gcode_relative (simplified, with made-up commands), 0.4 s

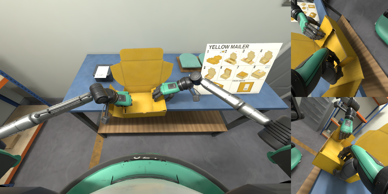R 434 -92 50, 0 29 -96, -4 96 29, 46, tips 15 16 124, 21 76 125, 4 78 124, -12 74 121, -28 76 109. L 406 122 39, 31 25 -92, -19 96 20, 0, tips 16 -37 106, 19 -52 107, 7 -45 63, -10 -42 56, -22 -42 51. Base. Head -1 52. Camera 98 -1 563, 57 -1 -82, -1 -100 0

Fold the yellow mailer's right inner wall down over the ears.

T1 G91 G1 X0.0 Y-3.1 Z-15.3 A-12.9 B-0.4 C1.2 S34.5
T1 M100 (thumb) -0.6 2.9 0.3
T1 M100 (index) 0.0 -4.1 -0.1
T1 M100 (middle) 0.0 -4.5 0.5
T1 M100 (ring) -0.1 -0.9 -0.1
T1 M100 (little) -0.1 -3.3 0.0
T2 G91 G1 X0.0 Y0.0 Z0.0 A0.0 B0.0 C0.0 S0.1
